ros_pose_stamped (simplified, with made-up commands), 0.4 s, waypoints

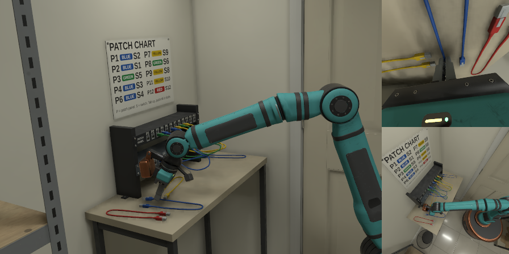R 762 407 25, 38 17 -91, -40 92 0, 4. Camera -175 1374 599, 60 -76 -23, -79 -61 -6
pose: {position: {x: 0.7622, y: 0.4072, z: 0.0253}, orientation: {x: -0.200, y: 0.956, z: 0.045, w: 0.209}}
gripper: {position: 0.0039}

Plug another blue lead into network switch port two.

pose: {position: {x: 0.7479, y: 0.4354, z: 0.0391}, orientation: {x: -0.267, y: 0.940, z: 0.056, w: 0.206}}
gripper: {position: 0.0000}
